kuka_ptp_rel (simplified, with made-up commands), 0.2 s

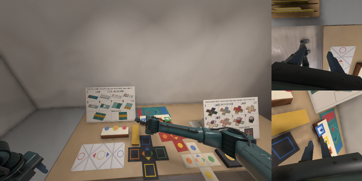R joints 57 32 -84 95 20 -66 -5, 563 -118 892, 67 -1 -75, 74 -14 66, 22. L joints 85 97 -108 131 -105 71 112, 271 382 942, 0 -1 -100, 96 -26 1, 65. Torso joints 479. Base. Camera 120 -6 1432, 86 -6 -50, -6 -100 0

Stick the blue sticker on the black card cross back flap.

R: PTP_REL {A1 0.45, A2 -2.59, A3 -2.16, A4 -5.62, A5 -5.40, A6 4.32, A7 -3.19}
